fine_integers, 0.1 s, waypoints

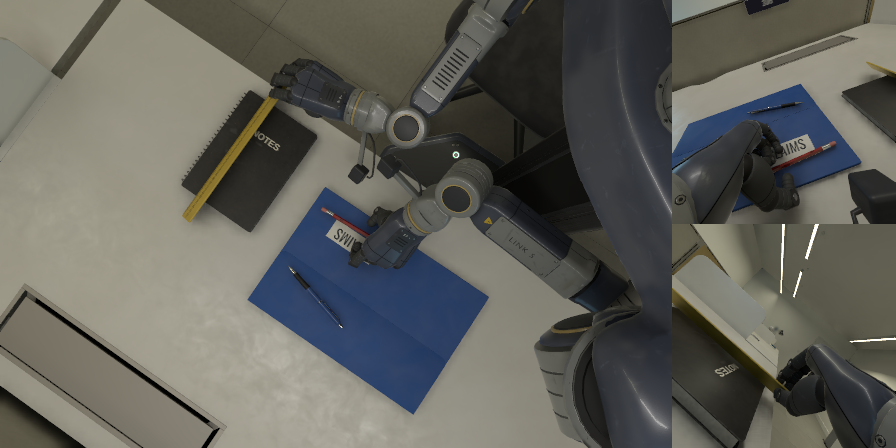R 343 -255 35, 58 -44 -68, 61 -32 72, 0, tips 16 40 124, 22 54 125, 4 51 125, -13 48 121, -27 50 109. L 247 13 8, 27 -24 -93, -67 -75 0, 19, tips 17 -23 106, 17 -69 107, 6 -44 74, -10 -40 66, -21 -39 59. Camera 306 69 943, -2 -9 -100, -98 19 0
34296,-25451,3493,20540,11644,4057,0,1614,3994,12367,2164,5427,12509,417,5123,12451,-1262,4788,12104,-2736,5030,10944,24651,1267,791,27743,-10575,5160,1860,1700,-2280,10642,1698,-6922,10744,618,-4358,7412,-954,-3992,6565,-2107,-3933,5934

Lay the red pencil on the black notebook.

34294,-25493,3413,20597,11509,4071,0,1680,5306,11866,2067,4484,12125,449,4677,12215,-1212,4554,11984,-2750,5066,10949,24678,1319,649,27608,-10577,5078,1629,1681,-2425,10591,1757,-6648,10694,620,-4346,7433,-954,-3992,6665,-2132,-3977,5889
